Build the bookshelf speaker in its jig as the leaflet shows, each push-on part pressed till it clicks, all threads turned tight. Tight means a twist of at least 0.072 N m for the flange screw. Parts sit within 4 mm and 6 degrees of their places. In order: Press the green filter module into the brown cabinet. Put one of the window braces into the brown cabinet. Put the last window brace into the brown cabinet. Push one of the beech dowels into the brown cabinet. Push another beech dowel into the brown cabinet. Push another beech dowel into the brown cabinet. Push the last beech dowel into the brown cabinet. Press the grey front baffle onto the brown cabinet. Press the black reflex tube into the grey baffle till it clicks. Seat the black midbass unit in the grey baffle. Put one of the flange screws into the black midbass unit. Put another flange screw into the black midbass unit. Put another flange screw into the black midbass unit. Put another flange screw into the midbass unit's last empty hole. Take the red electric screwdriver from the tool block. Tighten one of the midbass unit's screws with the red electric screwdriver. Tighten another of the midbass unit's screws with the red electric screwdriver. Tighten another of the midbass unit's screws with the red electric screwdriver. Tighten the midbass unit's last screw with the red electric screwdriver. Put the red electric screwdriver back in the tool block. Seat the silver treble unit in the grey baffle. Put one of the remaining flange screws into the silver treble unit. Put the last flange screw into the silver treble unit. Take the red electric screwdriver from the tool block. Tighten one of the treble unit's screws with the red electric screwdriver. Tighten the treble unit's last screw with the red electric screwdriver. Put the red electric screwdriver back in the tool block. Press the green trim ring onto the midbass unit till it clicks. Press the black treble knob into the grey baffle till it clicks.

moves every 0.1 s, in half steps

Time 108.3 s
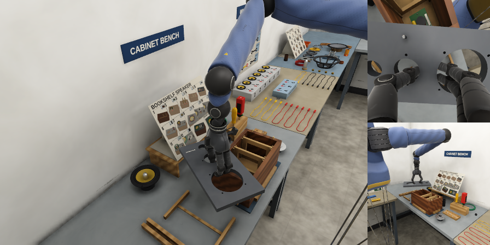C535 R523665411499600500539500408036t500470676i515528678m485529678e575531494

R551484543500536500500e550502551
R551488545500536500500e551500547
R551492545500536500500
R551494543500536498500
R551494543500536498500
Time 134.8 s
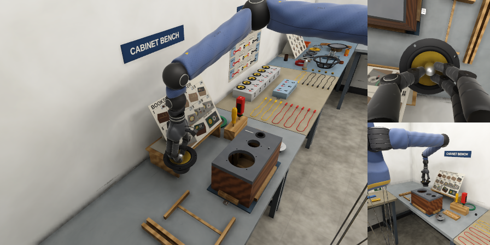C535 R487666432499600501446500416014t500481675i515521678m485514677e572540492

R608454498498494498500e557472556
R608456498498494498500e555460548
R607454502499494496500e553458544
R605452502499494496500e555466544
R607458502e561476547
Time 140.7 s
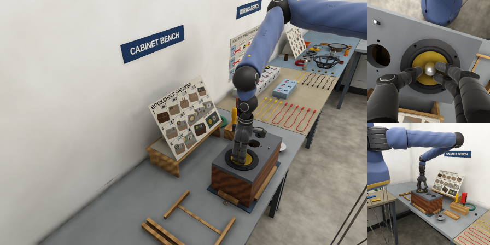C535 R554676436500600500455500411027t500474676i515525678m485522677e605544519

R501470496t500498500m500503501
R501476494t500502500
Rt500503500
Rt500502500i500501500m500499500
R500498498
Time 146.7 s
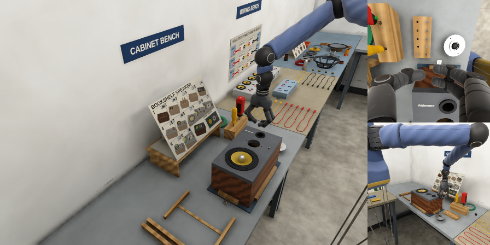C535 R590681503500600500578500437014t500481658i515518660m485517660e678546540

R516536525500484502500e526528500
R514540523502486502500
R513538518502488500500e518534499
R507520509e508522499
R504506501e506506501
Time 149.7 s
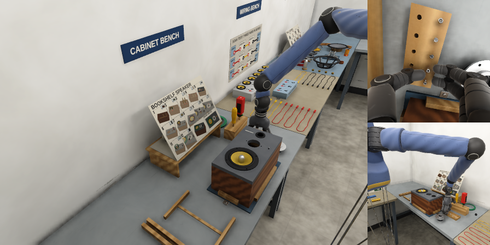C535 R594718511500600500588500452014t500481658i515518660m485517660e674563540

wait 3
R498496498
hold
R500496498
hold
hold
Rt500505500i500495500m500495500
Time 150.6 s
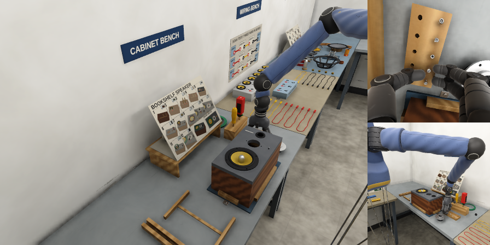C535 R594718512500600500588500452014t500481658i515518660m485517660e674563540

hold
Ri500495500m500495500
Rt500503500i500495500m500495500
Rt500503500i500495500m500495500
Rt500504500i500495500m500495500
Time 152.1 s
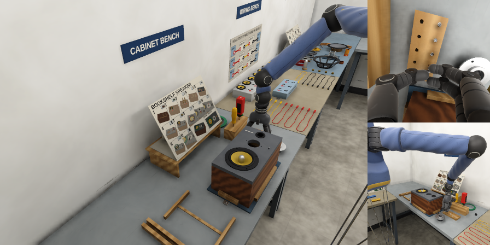C535 R594710511499600500588501452000t500489658i515509660m485506659e678559540

R512402480e536466500
R514398466e536466500
R514402452
R509410435
R501420421
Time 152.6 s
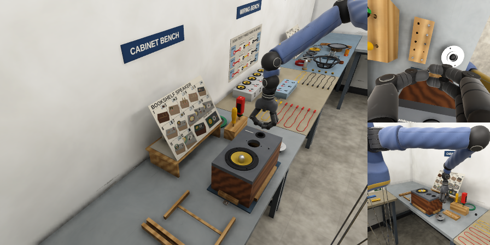C535 R597685502499600500588501452000t500489658i515509660m485506659e687551540

R491430411
R482442404
R473452400498498498500
R465462397e401478495
R461468398e392474492
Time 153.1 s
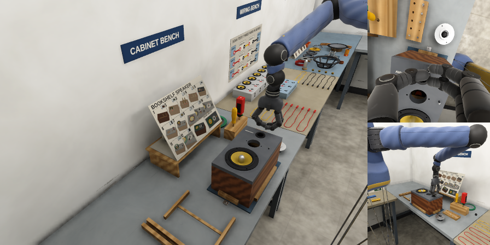C535 R592670477499600500588501453000t500489658i515509660m485506659e669546540

R456472399
R454474401
R452474400e385486474
R450478402e380486465
R446486401e384492464
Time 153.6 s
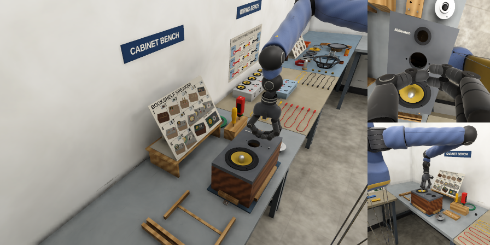C535 R579664452500600501588500453000t500489658i515509660m485506659e635540533

R452502413498498500500
R461520430
R476534453
R488542476
R497536491
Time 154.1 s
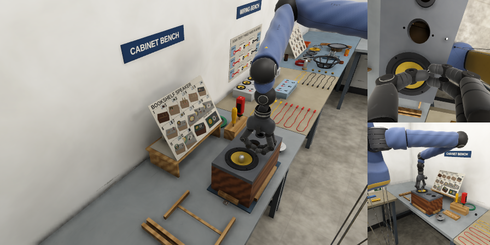C535 R569670436501600500589500454000t500489658i515509660m485506659e614546525

R501518496
hold
hold
hold
hold
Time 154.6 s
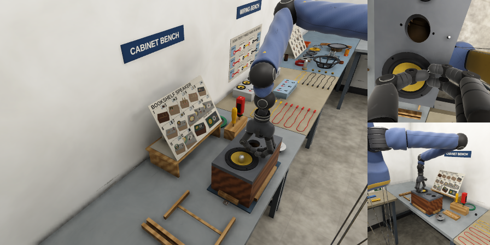C535 R569673436500600500589500454000t500489658i515509660m485506659e614548525

R503500496
R505504495
R505508495
R503508496
R500504498e500500500
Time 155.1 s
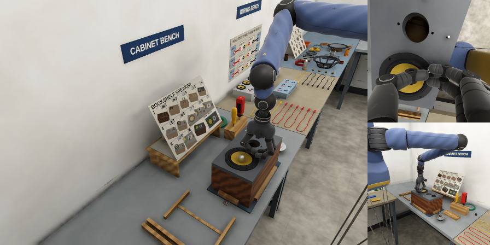C535 R570675436500600500589500454000t500489658i515509660m485506659e614549525

hold
hold
R501498496
hold
hold
R499498496
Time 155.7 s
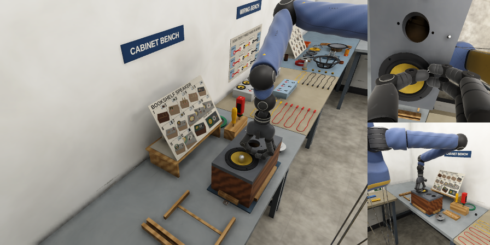C535 R570675436500600500589500454000t500489658i515509660m485506659e613548525

R499504496
R501510496
R501510496
hold
hold
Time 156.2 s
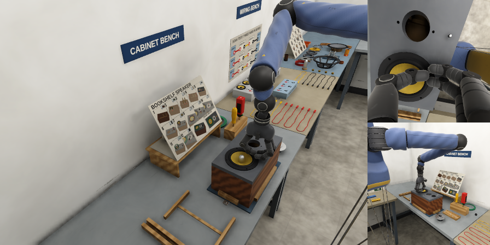C535 R569676435500600500589500454000t500489657i515509659m485506659e613549524

hold
Rt500501501
Rt500500501i500499500
Rt500499500i500501500m500501500
Rt500497500i500504500m500505500
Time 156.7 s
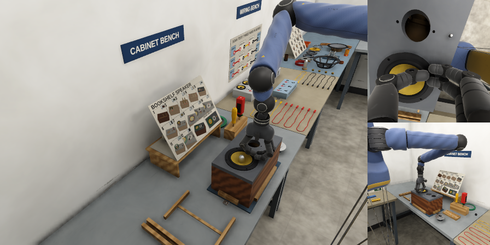C535 R569677435500600500589500454000t500490657i515509659m485506659e613550524

R503498496t500491502i500508501m500510501
Rt500493501m500509501
Ri500505500m500506501
Rt500499500i500502500
Rm500502500
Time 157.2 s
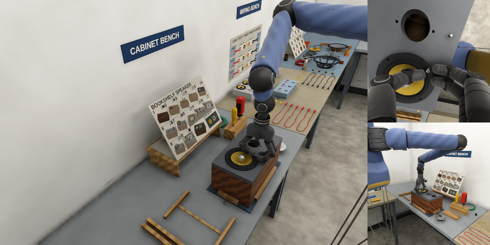C535 R569677435500600500589500454013t500482658i515517660m485517660e613550524

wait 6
R503498496
hold
R501498496
hold
R501496496
R503486496
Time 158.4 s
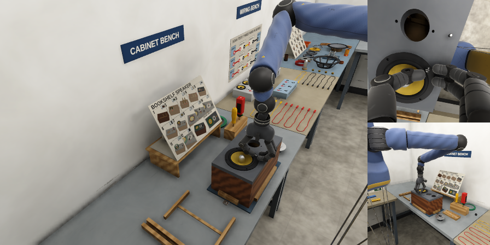C535 R570677435500600500589500454014t500482658i515517660m485518660e613550524

R503476496
R500474498502496500500
R500478498502488500500t500499500i500501500
R500486498500468500500
R502492498500450500500
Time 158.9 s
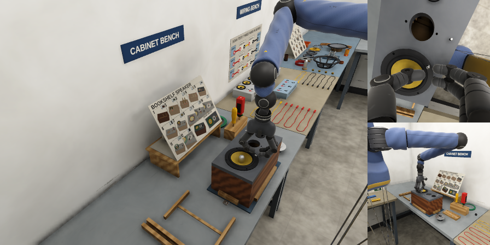C535 R570672435500600500593500464014t500481658i515518660m485518660e614547525

R504496499500438500500e506494501
R504498499502434500500
R504498499502432500500
R505496497500434500500e508492503
R505498497500444500500
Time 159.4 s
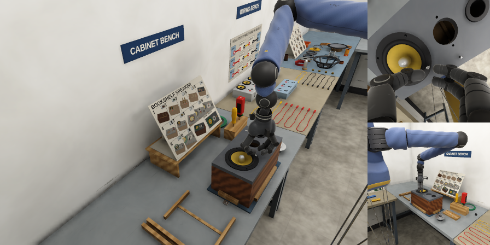C535 R571672436500600500597500523015t500481658i515518660m485518660e613545524

R502498498500460500500
R502498498500478500500
R500496498
hold
hold
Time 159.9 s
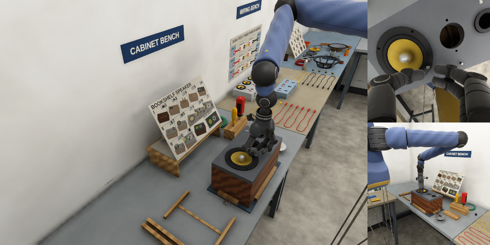C535 R571672436500600500591500542015t500481658i515518660m485518660e614544525

R501510494
R499520492
R499524494
R501520496
hold
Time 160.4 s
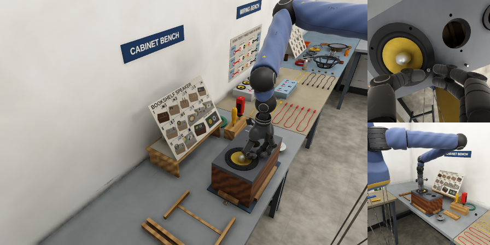C535 R571677435500600500591500541015t500481658i515518660m485518660e613548524

hold
R501498496t500500501
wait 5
Rt500499500
R500498498t500499501
Rt500498501
R500498498t500504500i500495500m500495500
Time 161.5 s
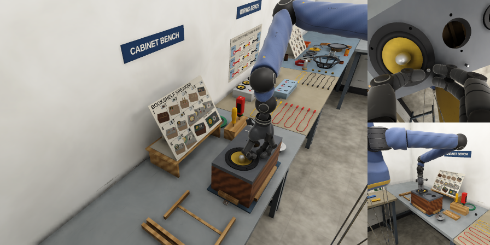C535 R571677435500600500591500541015t500481658i515518660m485518660e613548524

hold
Rt500505500i500495500m500495500
R500498498t500504500i500495500m500495500
Ri500495500m500495500
Rt500503500i500495500m500495500
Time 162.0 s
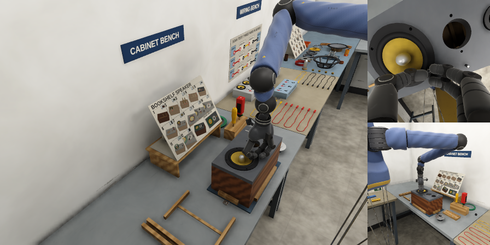C535 R570677435500600500591500541001t500487658i515510660m485510660e613548524

Rt500504500i500496500
hold
Rt500499500i500499500
Rt500501498i500498498m500499499
hold
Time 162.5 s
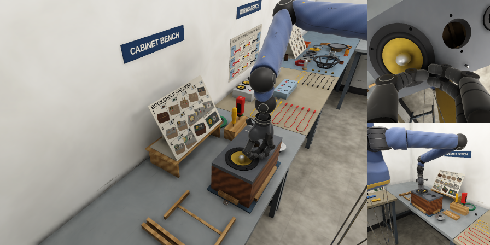C535 R570677435500600500591500541000t500489658i515507660m485507660e613548524

Rm500499499
Rt500502499i500498499m500498499
Rt500501500i500499500m500499500
hold
hold
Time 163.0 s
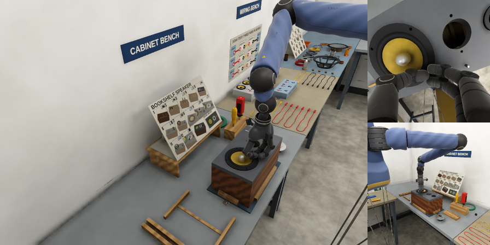C535 R570677435500600500591500541000t500489658i515506659m485506659e613548524

R503498496
R505498497
R507498497
Rt500502499i500499500
R504498499m500499500
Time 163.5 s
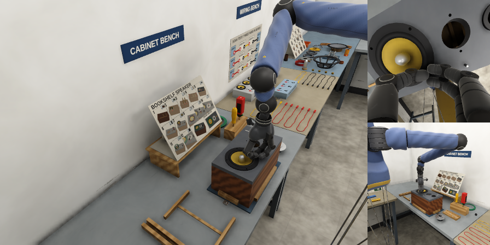C535 R571677435500600500591500541000t500489658i515506659m485506659e613548524

Rt500503499i500498500
Rt500504498m500498499
R503500496i500498499
hold
R500500498t500505498i500497499
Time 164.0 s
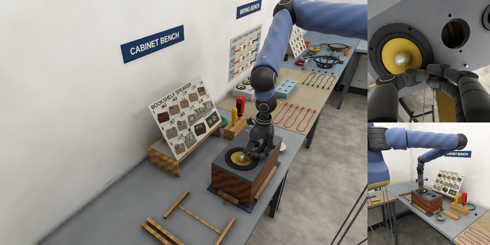C535 R571677436500600500591500541000t500489658i515505659m485504659e613548524

hold
R498500500
R498500500m500498500
hold
Rm500498499
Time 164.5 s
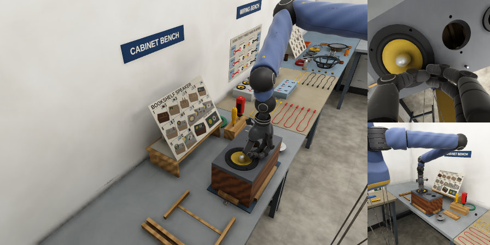C535 R570677436500600500591500541000t500491658i515504659m485504659e613548524

Rt500502499m500499500
Ri500499500
hold
Rt500499500i500503501m500503500
Rt500493500i500510501m500509500
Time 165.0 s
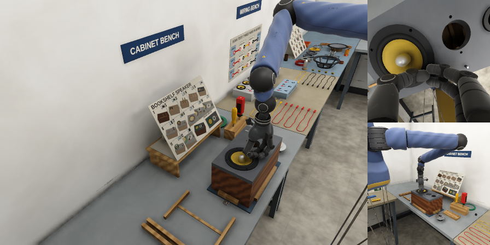C535 R570677436500600500591500541000t500490658i515505659m485506659e613548524

Rt500490501i500513501m500513501
Rt500491501i500511501
Rt500493501
Rt500495501
Rt500496501
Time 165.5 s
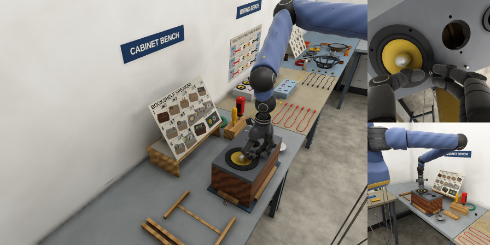C535 R570677436500600500591500541015t500480658i515518660m485517660e613548524

hold
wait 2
R503498496500492500500t500500502
R505498495502484500500
R509498495502476500500
R509500493500472498500t500501501e502496500
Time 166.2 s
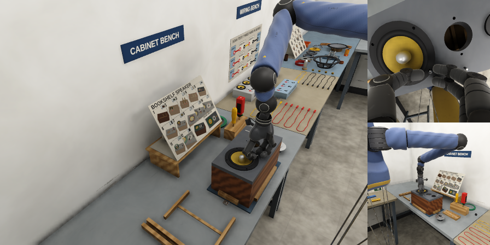C535 R571677436499600500588501548016t500479659i515518660m485518660e613548524

R509500495500476498500
R509500495500482500500
R505500497500490500500t500500501
R503500496
hold
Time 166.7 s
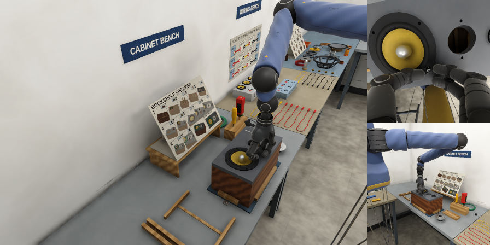C535 R572677436500600500579500562015t500480659i515518660m485518660e613547524

hold
R501500496t500500499
R501502496t500504500i500495500m500495500
Rt500505500
Ri500495500m500495500
Rt500504500i500495500m500495500
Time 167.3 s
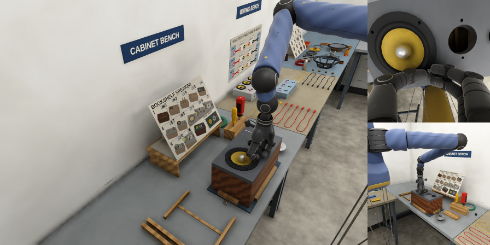C535 R572678435500600500579500562006t500485658i515513660m485513660e613548524

Rt500503500i500495500m500495500
Rt500504500i500495500m500495500
Rt500499499i500499499m500499499
Rt500501498i500499498m500499498
Rt500503497i500497497m500499498
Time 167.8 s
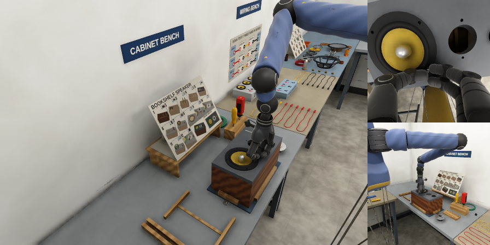C535 R572678435500600500579500562000t500487658i515509660m485508659e613548524

Rm500498499
Rt500502500i500498500m500499500
Rt500501500
hold
hold
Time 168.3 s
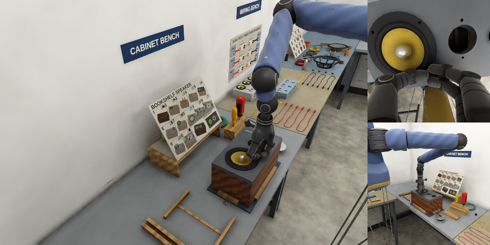C535 R572678435500600500579500562000t500488657i515509660m485507659e613548524

R500498500t500502500i500497499
R498496502
hold
Rm500499500
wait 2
Rt500501499i500499499
Rt500499500i500499500m500501500
Rt500498500i500502500m500502500
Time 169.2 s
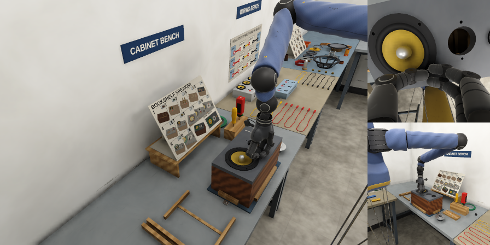C535 R572677436500600500579500562000t500488658i515509660m485506659e613547524

R500498498t500497500i500503500m500504500
Rt500496500i500505500m500505500
Rt500494500i500507500m500508500
Rt500496500m500507501
Rm500505501
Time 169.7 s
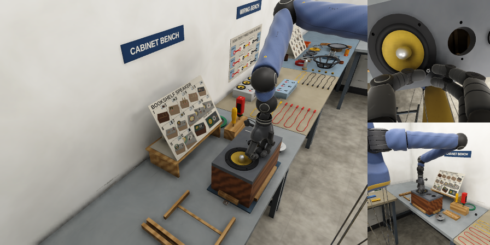C535 R572677436500600500579500562012t500482658i515516660m485515659e613547524

Rt500499501i500502500m500503501
hold
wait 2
R502476498
R505456505500502500500
R516448525500508500500
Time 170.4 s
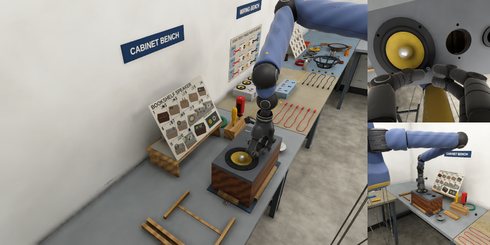C535 R572674436500600500579500562014t500481659i515517660m485517660e615544525

R532456548500516500500
R543468570500522500500e607480541
R550480586500526498500e624486544
R551486594500528498500e635500539
R549490596502530500500e638504534
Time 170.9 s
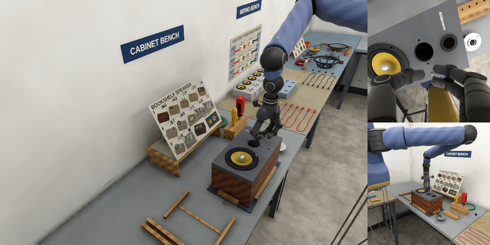C535 R582666454500600499589500546014t500481659i515517660m485517660e644540536

R545492595502530500500e634506525
R540494596502530498500e628506520
R536504599500530498500
R527514600502528500500
R518534596502526500500
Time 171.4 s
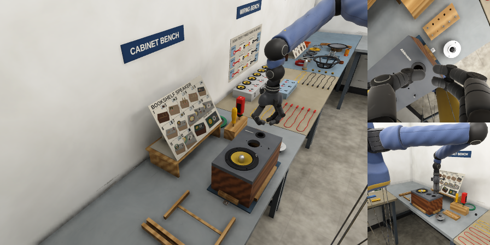C535 R592666481500600499598500520014t500481659i515517660m485517660e676543540

R505552588502524500500
R494570572502522498500e512526500
R486584556502516500500e489524502
R483594540502512500500
R487598526502508500500
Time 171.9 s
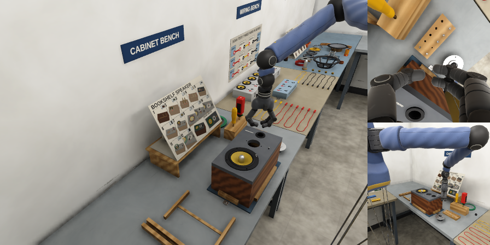C535 R591686502501600499600499500014t500481659i515517660m485517660e678550540

R492604513502506502500
R495596505e472538499
R498580500e478538498
R498560498502500502500e494550497
R501532496e503540496
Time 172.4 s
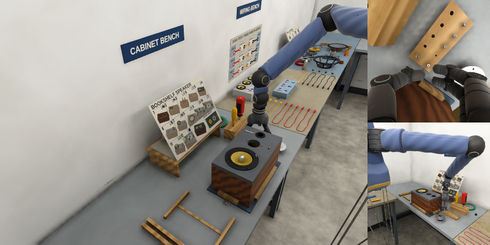C535 R590710505501600499600499497014t500481659i515517660m485517660e671561540

hold
hold
R501498496
R501500496
R500510498
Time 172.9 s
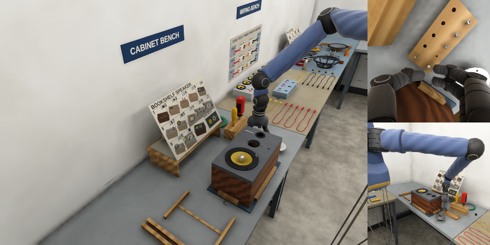C535 R590712505500600500600500497014t500481659i515517660m485517660e672563540

R500520498
R500526498
R501522496
R501512496
hold
